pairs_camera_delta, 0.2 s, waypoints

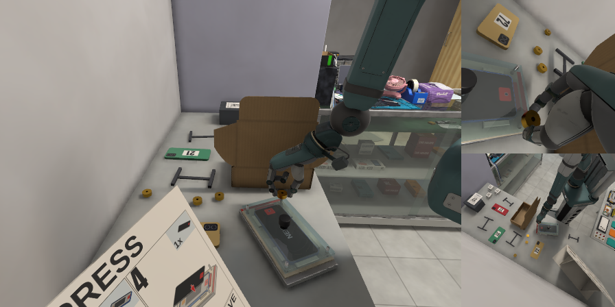R 130 97 643, -1 88 48, -95 -16 28, 10, tips 11 30 124, 19 64 125, 7 45 69. Base. Camera 452, 1 -87 -49

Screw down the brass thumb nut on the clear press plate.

position x=+0 y=-1 z=+0 grip=-10 thumb thumb_x=+6 thumb_y=+5 thumb_z=-1 index index_x=-3 index_y=-5 index_z=-1 middle middle_x=+0 middle_y=+0 middle_z=-1 | base forward=+0 left=+0 turn_left=+0.0
